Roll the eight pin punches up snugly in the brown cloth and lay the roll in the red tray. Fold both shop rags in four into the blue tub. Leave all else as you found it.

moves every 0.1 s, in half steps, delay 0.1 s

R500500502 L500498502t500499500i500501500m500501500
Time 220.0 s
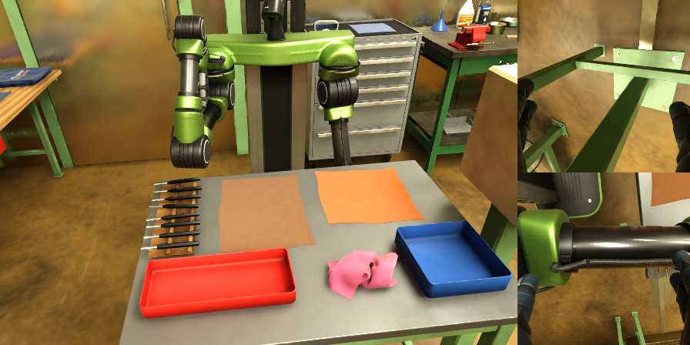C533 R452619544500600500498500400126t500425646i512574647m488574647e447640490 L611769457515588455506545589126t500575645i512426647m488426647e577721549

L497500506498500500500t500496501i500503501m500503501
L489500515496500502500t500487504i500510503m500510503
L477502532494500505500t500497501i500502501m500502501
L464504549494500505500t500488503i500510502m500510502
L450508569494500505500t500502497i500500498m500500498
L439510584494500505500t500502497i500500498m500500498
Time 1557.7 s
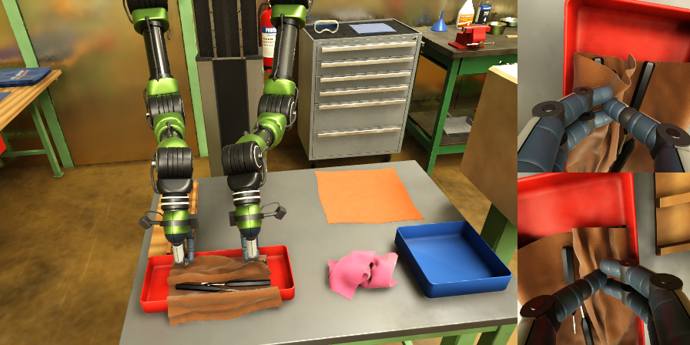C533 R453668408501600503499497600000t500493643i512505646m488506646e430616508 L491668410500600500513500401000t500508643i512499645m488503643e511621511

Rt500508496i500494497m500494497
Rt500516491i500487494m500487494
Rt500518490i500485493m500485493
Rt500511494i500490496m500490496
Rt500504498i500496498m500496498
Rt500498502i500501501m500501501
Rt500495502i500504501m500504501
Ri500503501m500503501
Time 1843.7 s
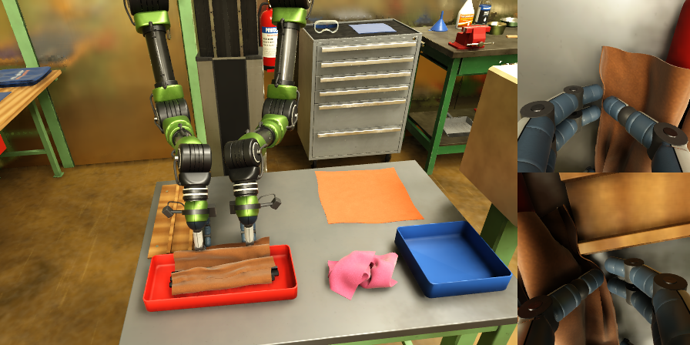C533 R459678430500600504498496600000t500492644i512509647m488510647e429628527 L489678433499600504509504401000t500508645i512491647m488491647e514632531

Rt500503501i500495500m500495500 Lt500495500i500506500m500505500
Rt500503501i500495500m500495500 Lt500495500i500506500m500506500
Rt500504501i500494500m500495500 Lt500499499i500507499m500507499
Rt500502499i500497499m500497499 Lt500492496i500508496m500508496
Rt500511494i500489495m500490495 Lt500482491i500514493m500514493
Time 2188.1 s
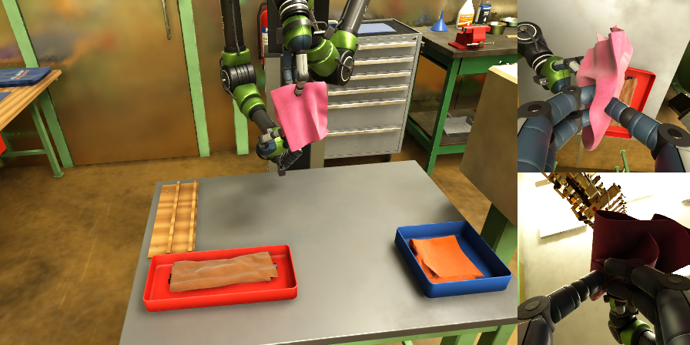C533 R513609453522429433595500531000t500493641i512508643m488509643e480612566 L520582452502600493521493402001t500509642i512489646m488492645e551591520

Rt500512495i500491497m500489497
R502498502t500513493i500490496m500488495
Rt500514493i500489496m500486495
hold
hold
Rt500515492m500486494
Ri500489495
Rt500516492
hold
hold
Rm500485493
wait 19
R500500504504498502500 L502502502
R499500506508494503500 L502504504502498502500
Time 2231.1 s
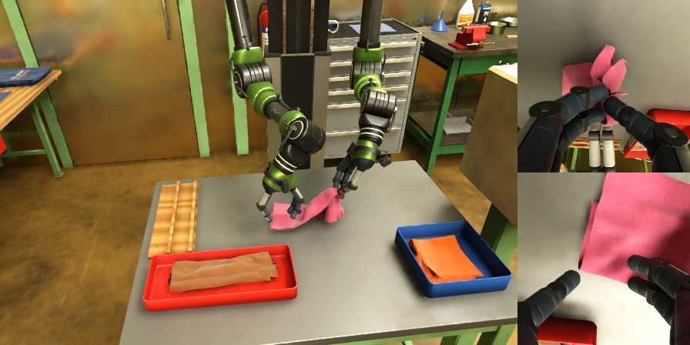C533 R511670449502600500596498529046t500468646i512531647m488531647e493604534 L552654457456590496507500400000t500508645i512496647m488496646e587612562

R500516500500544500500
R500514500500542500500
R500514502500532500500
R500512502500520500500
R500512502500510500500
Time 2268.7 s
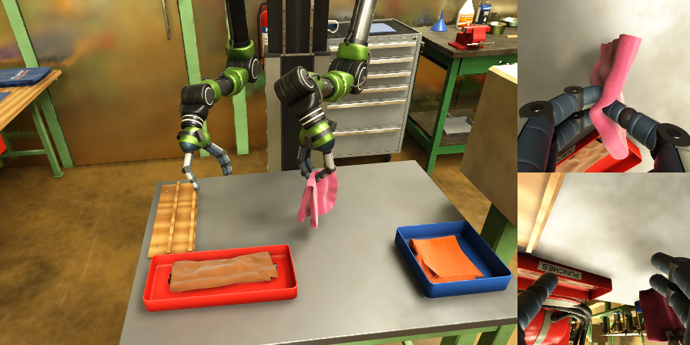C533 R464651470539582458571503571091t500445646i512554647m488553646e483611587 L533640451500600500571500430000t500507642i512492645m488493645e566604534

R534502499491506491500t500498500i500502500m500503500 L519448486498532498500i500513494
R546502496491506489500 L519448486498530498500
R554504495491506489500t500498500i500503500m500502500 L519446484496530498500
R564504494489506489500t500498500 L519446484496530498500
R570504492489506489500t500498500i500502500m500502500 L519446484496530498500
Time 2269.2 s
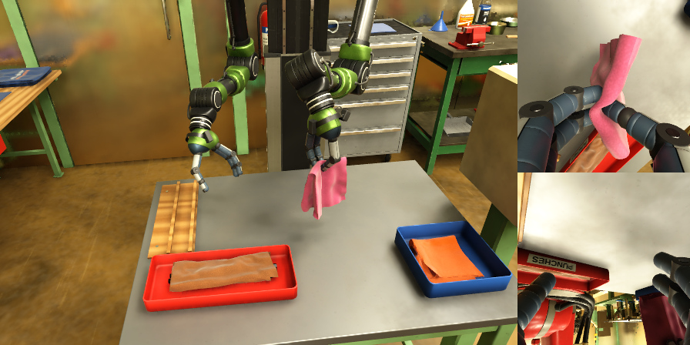C533 R471652469542577452574502568097t500443646i512557647m488556647e483610591 L537630448501600498554498416000t500506642i512492645m488493645e568604534

R575502489489506489500t500498500 L519448484496530498500
R577504489489506489500t500498500i500502500m500503500 L517448486496530498500
R579504489489506489500m500502500 L515450487496530498500
R579504489489506489500t500498500i500503500m500502500 L513452489496530498500
R577502487489504489500 L509452489498524498500
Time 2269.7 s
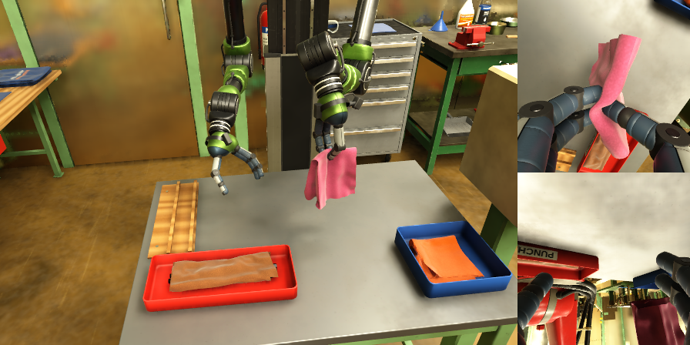C533 R486652466545570444577501564102t500440646i512559647m488559647e479609594 L540620444501600495535495406000t500506642i512492645m488493645e569603532

R575500487489504489500t500497500i500502500m500503500 L507454491498516498500
R573500484487504487500m500502500 L507454491498510500500
R573500482483506487500t500497500i500502500m500503500 L507454493498506500500
R574500477481506486500 L505456494498506500500
R580500475479504486500t500498500i500503500m500503500 L503460494498506500500
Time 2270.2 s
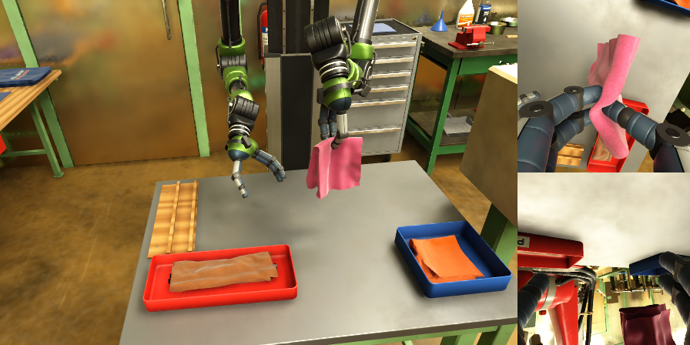C533 R501653462548561437579501561109t500436646i512562647m488562647e474609594 L541611442501600494525494403000t500506642i512492645m488493645e569602529

R584500471479504484500 L504468496500506500500
R587500466479504484500t500498500i500503500m500502500 L504476498500506500500
R589500462479504484500
R589500460479504484500t500498500i500502500m500502500
R587498460479504486500
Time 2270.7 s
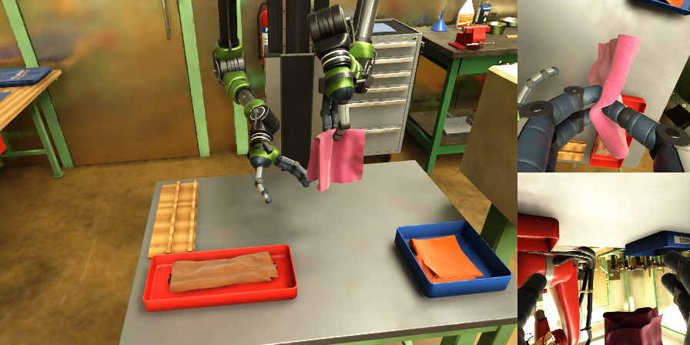C533 R517653455551546428581501558115t500433646i512566647m488565647e472611586 L542605441501600493522493403000t500506642i512492645m488493645e568600526

R583498461479504486500t500498500i500502500m500502500
R575498463481504486500
R569500464481504484500t500498500i500502500m500502500 L500498502
R560500469481504484500
R552500473479504486500t500498500i500502500m500502500
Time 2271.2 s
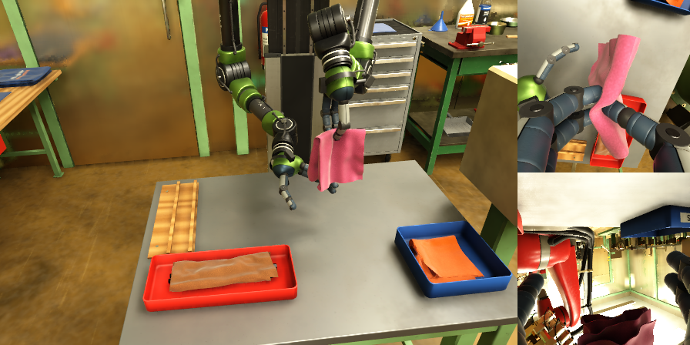C533 R533653447553530421583501556121t500430646i512569647m488569647e475612574 L542605441501600493522493403000t500506642i512492645m488493645e568600526

R541500482479504486500
R527500488479504486500m500501500
R516500495
hold
hold
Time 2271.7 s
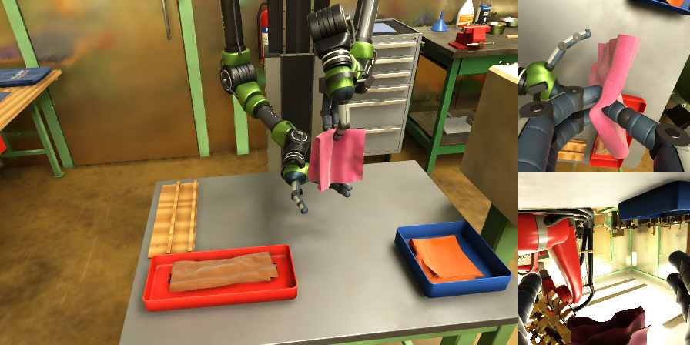C533 R539653444553515416585500553125t500429646i512570647m488570647e480612567 L542605441501600493522493403000t500506642i512492645m488493645e568600526

hold
hold
R496498504504500504500t500501500m500499500 L506500501498500498500
R492498505511498507500 L512500499
R485496509515496511500t500504501i500497501m500496501 L524504496496498496500
R477496514517496511500t500501500i500501500m500499500 L533504491
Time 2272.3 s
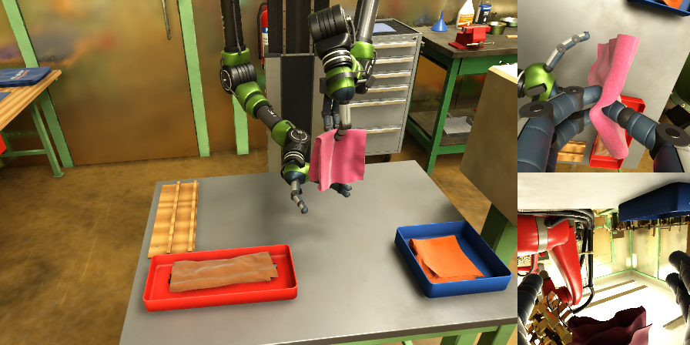C533 R539653444553518417584500554123t500430646i512570647m488569647e480612567 L543605441502600493522493403000t500506642i512492645m488493645e568601526

R466496519517496513500i500499500 L547508486496496496500
R460494522517496513500i500499499 L555510481496496496500
R452496524517496513500t500503501i500498501m500498501 L562512478496496496500
R446494527515496511500t500501500i500499500m500499500 L568514476
R439496531515496511500t500503501i500498501m500497501 L572516476496498496500
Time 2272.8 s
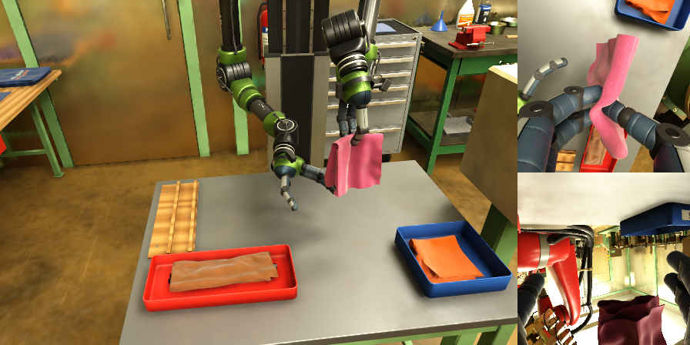C533 R531653447553532422583501556119t500432646i512569647m488568647e476612573 L553608437504599490524490403000t500506642i512492645m488493645e572602527

R437494534515496513500t500499499i500499499m500500499 L574516473496498496500
R433494534517496513500t500504501i500498501m500497501 L574516473496496496500
R431494536517496513500t500499499i500500499m500500499 L572516472496496496500
R429494536517496513500t500503501i500498501m500497501 L570518470494498497500
R427494536517496513500t500499499i500500499m500501499 L569520468492498497500
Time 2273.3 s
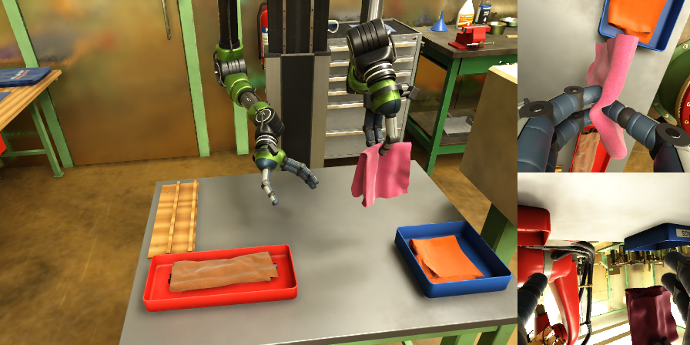C533 R518652454552545428581501559115t500434646i512566647m488565647e472611583 L567611431507599488525487404000t500506642i512492645m488493645e577602527

R427494535517496513500t500503500i500499500m500498500 L573522465492500497500
R429496534517496513500t500499499i500500499m500501499 L577524463492500497500
R433494534517496513500 L579528461492500497500
R435494534515496513500 L581528457492498497500
R437492532513494513500 L580530453492498497500
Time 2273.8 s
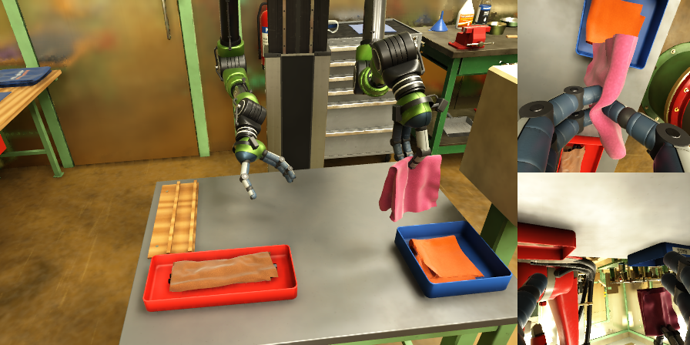C533 R504652460550558435579500561114t500434645i512565647m488565647e473610591 L582616423509598483525482405000t500506642i512492645m488493645e582603526

R437492532513494513500i500499500 L578530451490500497500
R433490534511494513500 L574530449490500497500
R429488536511496513500 L568530450490500495500
R425486539511496513500 L560528449
R423484539511496513500t500501500m500499500 L552526449492500495500
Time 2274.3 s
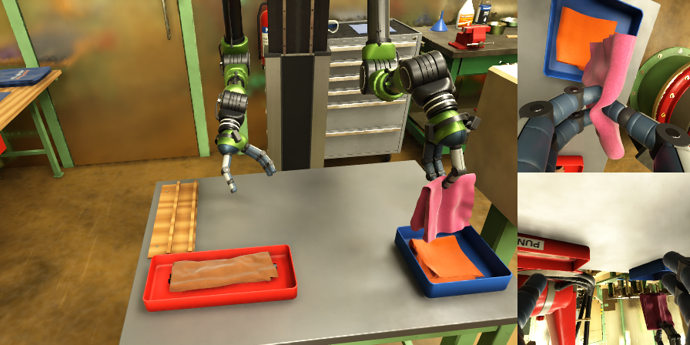C533 R490650467547567442577502564114t500434645i512565647m488565646e477609596 L597622413511597478526476406000t500506642i512492645m488493645e587602524

R421480539511494513500 L543524446490500497500
R419478539509494515500 L537522443488502497500
R419478541509494515500 L531520439488504497500
R427480536509496513500i500499500m500499500 L526518435488506497500
R450486526 L522518434488506497500
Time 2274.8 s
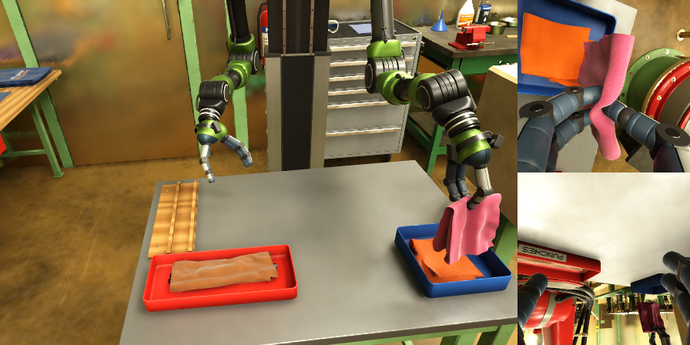C533 R474647475542575449574504567113t500435645i512565647m488564646e484608599 L605627401513595472524469408000t500506642i512492645m488493645e590599518

R473492514505498506500 L519516438488506497500
L514512457
hold
R498498502500500500500
L500498500
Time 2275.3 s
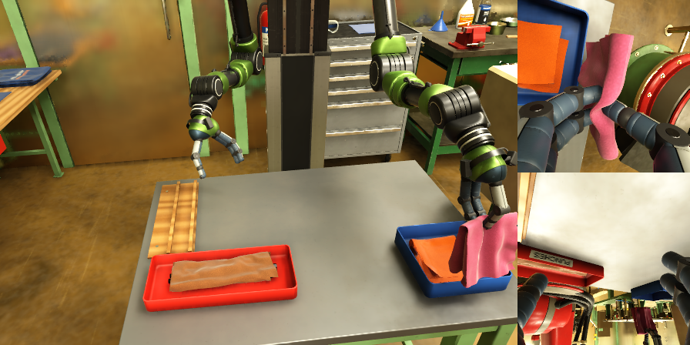C533 R470645477540578452573504568112t500435645i512564647m488564646e487608598 L608630391513593466521464409000t500506642i512492645m488493645e592594512

hold
R500500502
hold
hold
hold
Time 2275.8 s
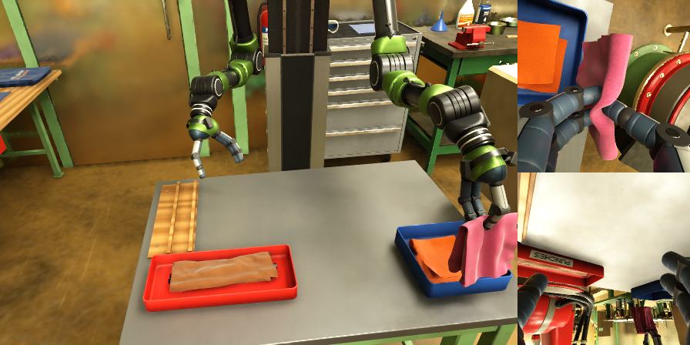C533 R470645477540578451573504568112t500435645i512564647m488564646e487608598 L608630391513593466521464409000t500506642i512492645m488493645e592594512

hold
hold
hold
hold
hold
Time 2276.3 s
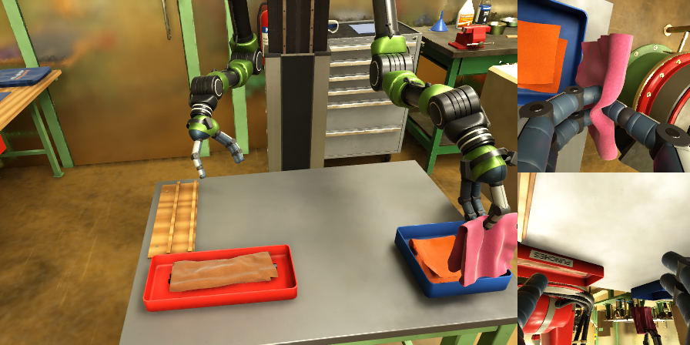C533 R470645477540578451573504568112t500435645i512564647m488564646e487608598 L608630391513593466521464409000t500506642i512492645m488493645e592594512

hold
hold
hold
hold
hold
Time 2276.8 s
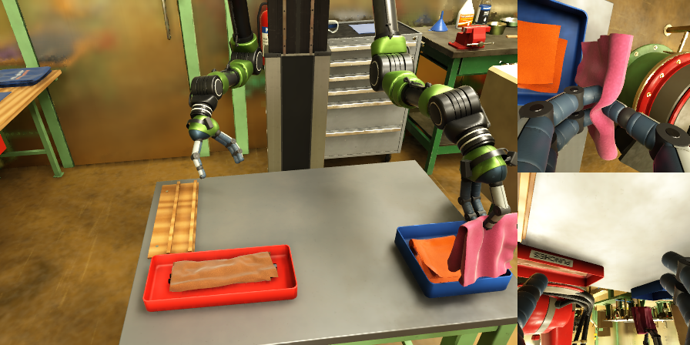C533 R470645477540578451573504568112t500435645i512564647m488564646e487608598 L608630391513593466521464409000t500506642i512492645m488493645e592594512

hold
L502498496498502500500
L503500488496502498500
L506504473494504499500
L507508463492504499500
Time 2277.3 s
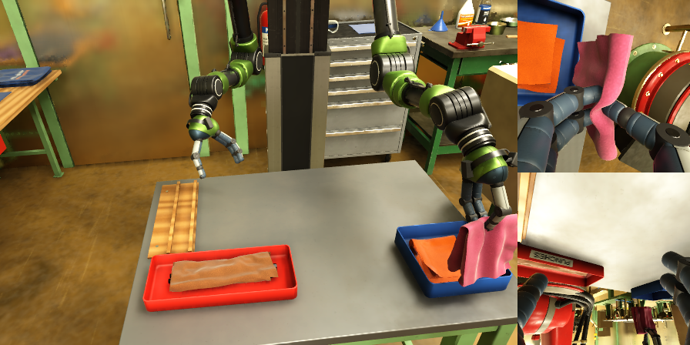C533 R470645477540578451573504568112t500435645i512564647m488564646e487608598 L609630389513593465520463409000t500506642i512492645m488493645e592594512

L506510455492504499500
L506512453492504499500
L506514457492506499500
L505516465492506499500
L504522478
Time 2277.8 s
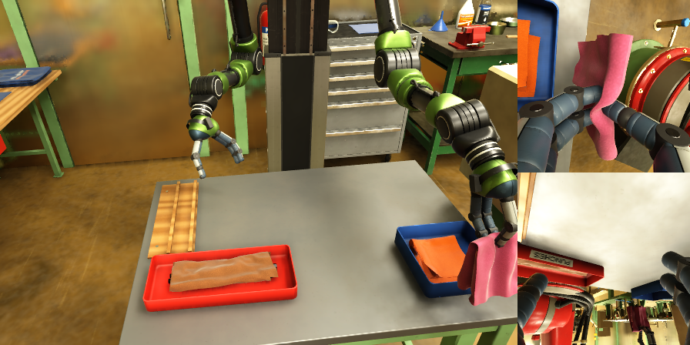C533 R470646477540578451573504568112t500435645i512564647m488564646e487608598 L610633380513591460517458411000t500506642i512492645m488493645e593589506

L501528486
L501536492498502498500
L500540496
L500538498500502500500
L500532500500502500500
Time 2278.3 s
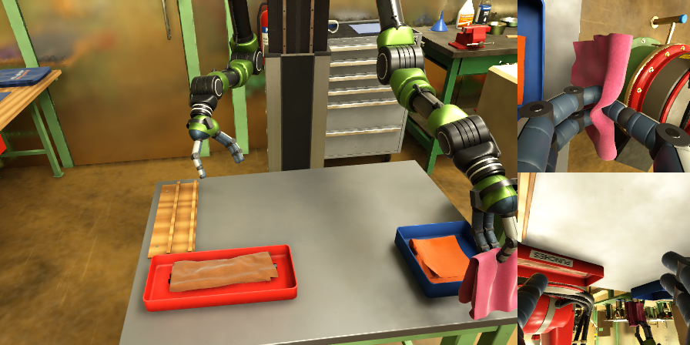C533 R470645477540578451573504568112t500435645i512564647m488564646e487608598 L610640377513590458515456411000t500506642i512492645m488493645e593586502

L500518500
L500508502
hold
hold
hold
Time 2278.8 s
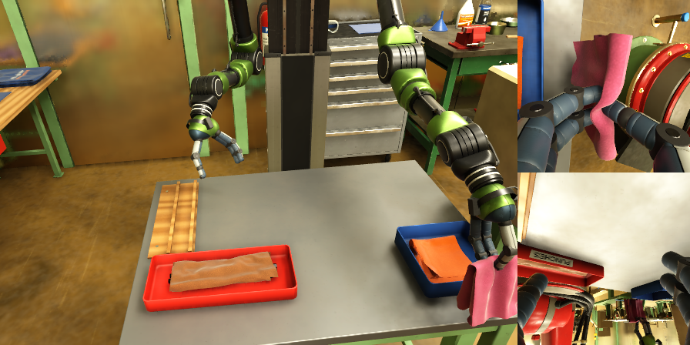C533 R470645477540578451573504568112t500435645i512564647m488564646e487608598 L610643377513590458514456411000t500506642i512492645m488493645e594585501

hold
hold
L498496502
hold
hold
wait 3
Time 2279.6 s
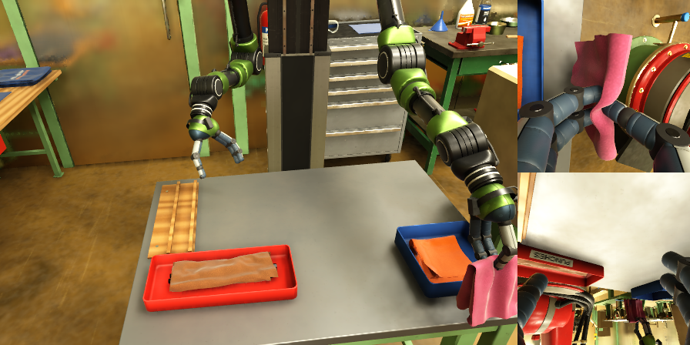C533 R470645477540578451573504568112t500435645i512564647m488564646e487608598 L610643377513590458514456411000t500506642i512492645m488493645e593585501

hold
L500498504
L501502508
L501506512500502500500
L502514518
L502520524
L502524528500502500500
L503524530
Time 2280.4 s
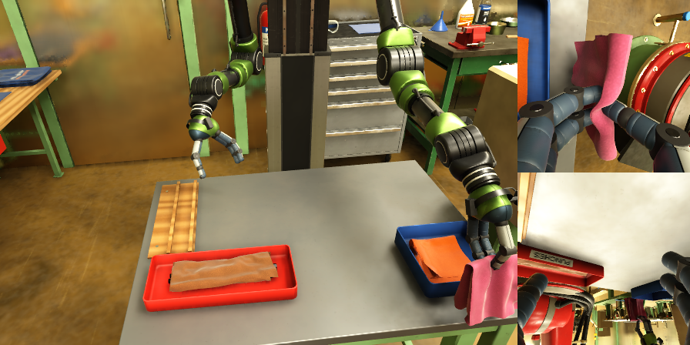C533 R470645477540578451573504568112t500435645i512564647m488564646e487608598 L610646379512590458513456411000t500506642i512492645m488493645e594587503

L503522530
L501522532
L501516532500500500500
L499516534
L499514536502498500500
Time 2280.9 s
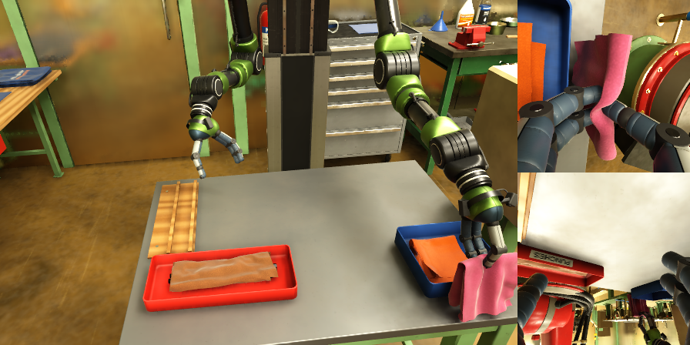C533 R470645477540578451573504568112t500435645i512564647m488564646e487608598 L611650385512590458513456411000t500506642i512492645m488493645e594592509

L497516538
L497514536
L497514536502498500500
L497514536
L497514536502498502500
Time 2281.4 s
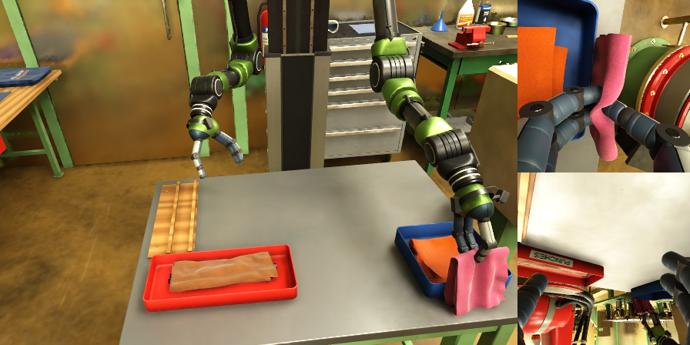C533 R470645477540578451573504568112t500435645i512564647m488564646e487608598 L610654392512590459514458411000t500506642i512492645m488493645e593597515

L497514536502498502500
L497514536
L497514538504498500500
L497514538
L495514539504498500500
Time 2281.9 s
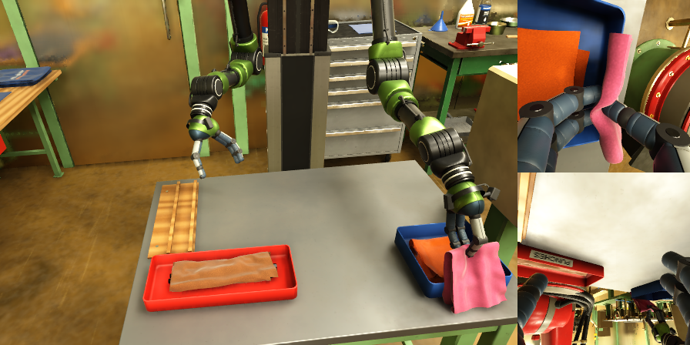C533 R470645477540578451573504568112t500435645i512564647m488564646e487608598 L610657399512591461515459410000t500506642i512492645m488493645e592600522

L495514537
L495514537504498502500
L497514534506498501500
L497514534
L497516534506500501500
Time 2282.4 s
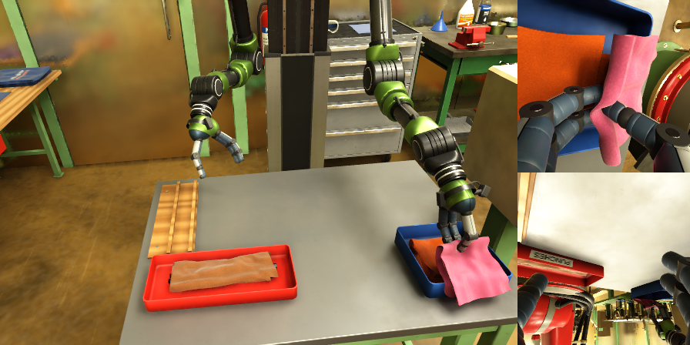C533 R470645477540578451573504568112t500435645i512564647m488564646e487608598 L609660406512592464517462409000t500506642i512492645m488493645e592603527

L497516534506500501500
L497514532506498501500
L497512530506498501500
L497510530506498501500
L499510530508500501500
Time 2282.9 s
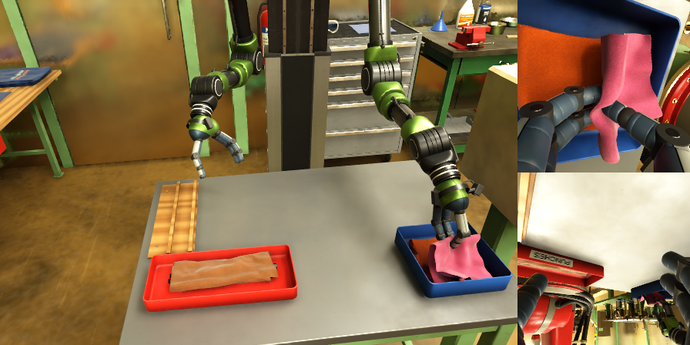C533 R470645477540578451573504568112t500435645i512564647m488564646e487608598 L608663412512594467518466408000t500506642i512492645m488493645e591605532

L499510530508500501500
L499508530510498499500
L497508530510498499500
L496506528510498499500
L496506526510498501500
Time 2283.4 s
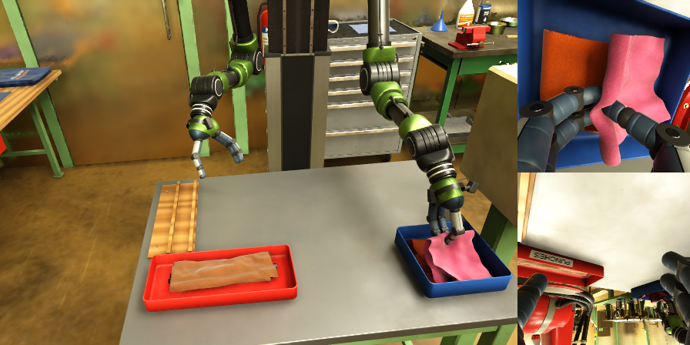C533 R470645477540578451573504568112t500435645i512564647m488564646e487608598 L608665418512596473519472406000t500506642i512492645m488493645e591607535

L498504520510498501500
L499502514508500501500
L499500508506500499500
hold
hold
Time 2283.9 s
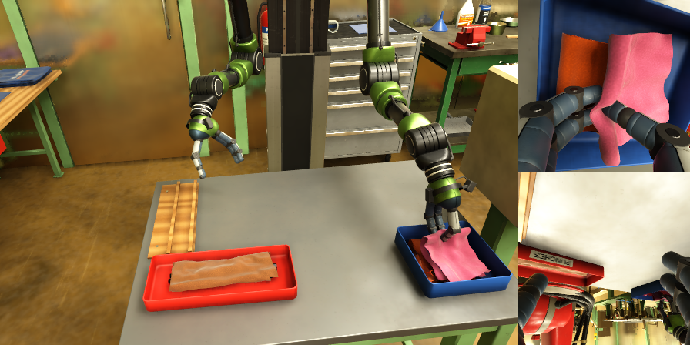C533 R470645477540578451573504568112t500435645i512564647m488564646e487608598 L608666421512597479519477405000t500506642i512492645m488493645e591607536

hold
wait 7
L500498504502500502500
L500500504504500502500
L501502506506498501500
L499504508508498501500
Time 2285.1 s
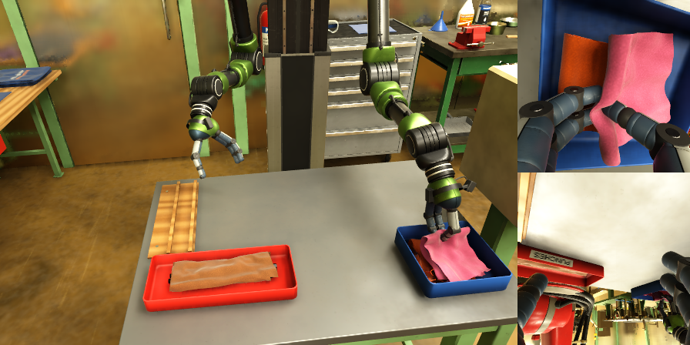C533 R470645477540578451573504568112t500435645i512564647m488564646e487608598 L608666421511597481519479404000t500506642i512492645m488493645e591607535

L499504512508498501500
L499504512510498503500
L499504512
L499504512508500501500
L499504510508500501500
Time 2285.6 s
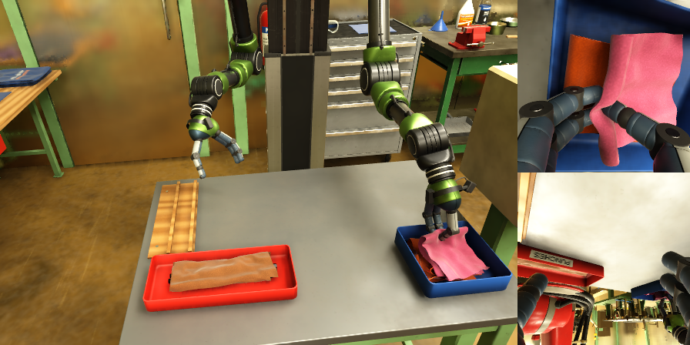C533 R470645477540578451573504568112t500435645i512564647m488564646e487608598 L607668423510599486521485403000t500506642i512492645m488493645e591606534

L499502508508500501500
L500500504506498501500
hold
hold
hold
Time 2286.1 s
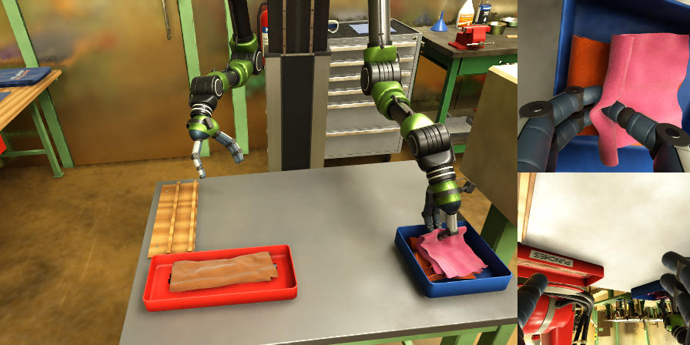C533 R470645477540578451573504568112t500435645i512564647m488564646e487608598 L607668424509599491522489403000t500506642i512492645m488493645e591606532

L500498502502500502500
L500496502506500501500t500491496i500508496m500508496
L500494502508498501500t500503501i500498500m500498500
L500494502508498501500t500510503i500493501m500492501
L498492502508496501500t500515504i500489502m500488502
L498490502508498501500t500511503i500492502m500491502
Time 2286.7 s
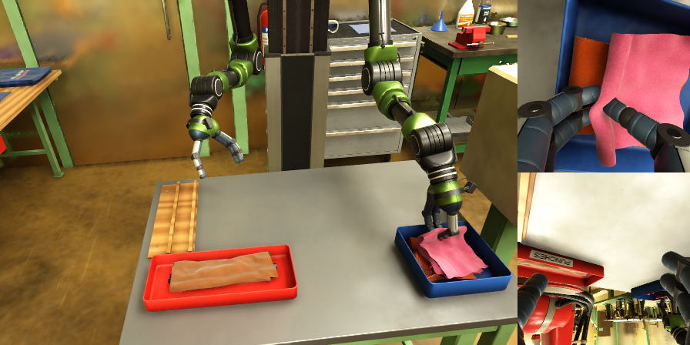C533 R470645477540578451573504568112t500435645i512564647m488564646e487608598 L607668424509599495522493403003t500510643i512490645m488490645e591605531

L500490504508496501500t500507501i500493501m500493501
L501488506508496503500m500496500
L501488508510496503500t500502500i500497500
L499486508510496503500t500503500i500497500m500497500
L499486510510496503500
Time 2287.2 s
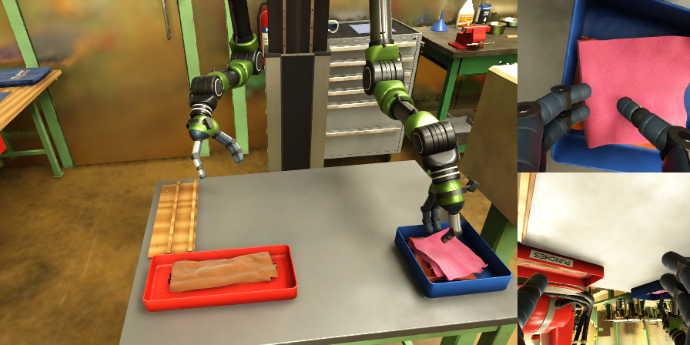C533 R470645477540578451573504568112t500435645i512564647m488564646e487608598 L607666425507600501525499403025t500522646i512479647m488479647e591604528

L499486512510496503500t500502500i500498500m500498500
L499486514508496503500
L499488516508496501500t500501500i500498500m500498500
L498490518506496501500
L498492520506496501500t500502500
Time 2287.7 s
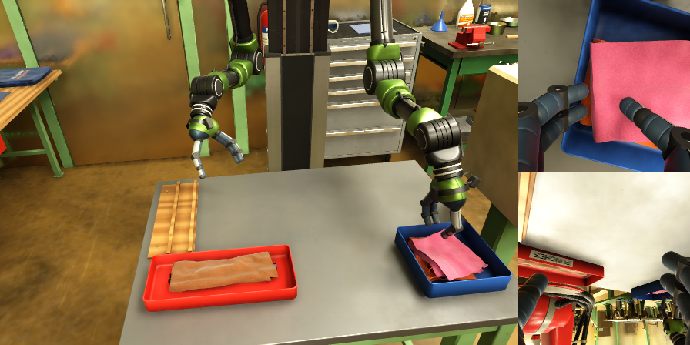C533 R470645477540578451573504568112t500435645i512564647m488564646e487608598 L607664427505600507527506404031t500525646i512477647m488477647e592603526

L498490520506496501500i500499500
L498488518506494501500t500502500i500498500m500498500
L495484516502494502500
L495478514498496500500t500502500i500498500m500498500
L495468512494496501500
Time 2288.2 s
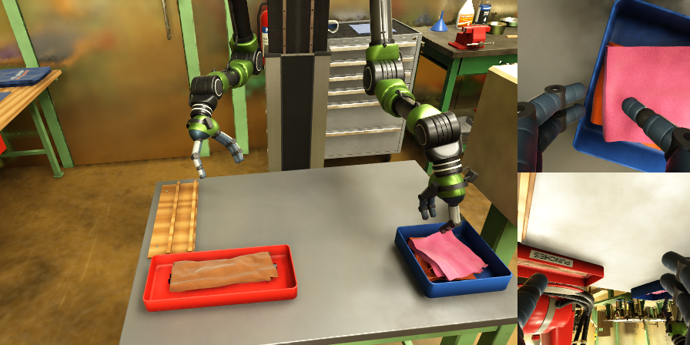C533 R470645477540578451573504568112t500435645i512564647m488564646e487608598 L607662431504599511531510405036t500527646i512474647m488474647e591604527

L495458512492496501500t500502500i500498500m500498500
L493452513492494501500
L493450511492496499500t500502500i500498500m500498500
L493450509492496499500
L493456509492496499500t500502500i500498500m500498500
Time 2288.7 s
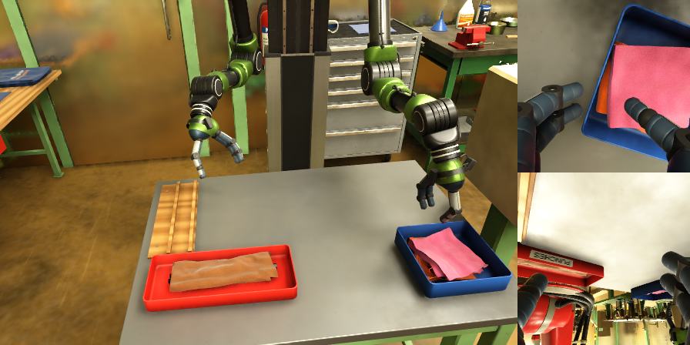C533 R470645477540578451573504568112t500435645i512564647m488564646e487608598 L606654433503600506534505406040t500529646i512472647m488472647e591605532

L495464506492494501500
L497472506
L498482504496496500500
hold
hold
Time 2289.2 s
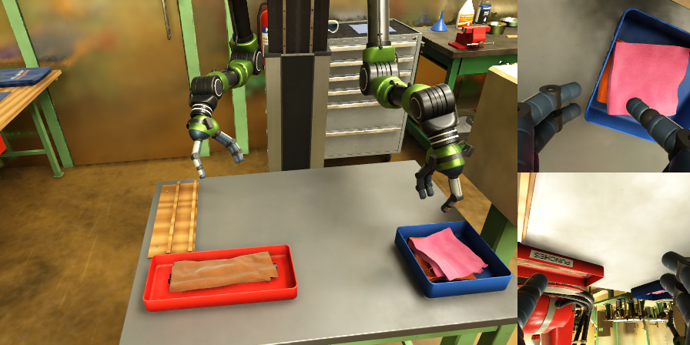C533 R470645477540578451573504568112t500435645i512564647m488564646e487608598 L605647433503600502536500407044t500531646i512470647m488470647e590606534

hold
R500498502 L498496504498500500500t500503500i500497500m500497500
Ri500501500m500501500 L497494508
R498494502 L493488515496500500500t500506500i500494500m500494500
R498494500t500499500 L490482519496500500500t500503500i500497500m500497500
R496490498 L486478525496500500500t500506500i500493500m500493500
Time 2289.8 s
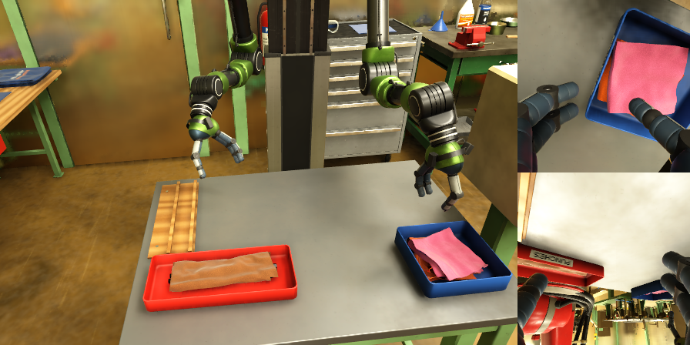C533 R470645477540578451573504568112t500435645i512564647m488564646e487608598 L604647434503600500537499407050t500535646i512467647m488467647e590607535

R496490498t500499500i500501500m500501500 L484472527496498500500t500503500i500496500m500496500
R496488498t500499500 L483470534496498500500t500507500i500493500m500492500
R496486498t500499500i500501500m500502500 L481468536496498500500t500503500i500497500m500497500
R496484496i500501500m500501500 L479466538496500500500t500507500i500493500m500493500
R496484496t500499500i500501500m500501500 L477466540496500500500t500504500i500496500m500496500
